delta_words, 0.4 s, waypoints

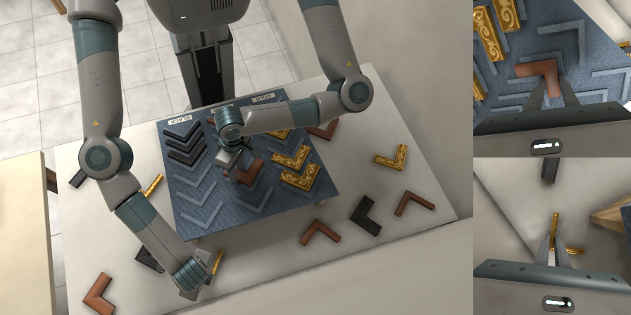R -127 1065 24, 0 100 0, 34 0 94, 13. L -17 975 330, 6 98 -19, -49 -14 -86, 38. Base. Camera 1086, -2 93 37, 100 2 0

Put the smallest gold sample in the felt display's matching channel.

R right 1 up 52 away 4 close 13 L right 10 up 30 away 1 ccw 2 B500500500
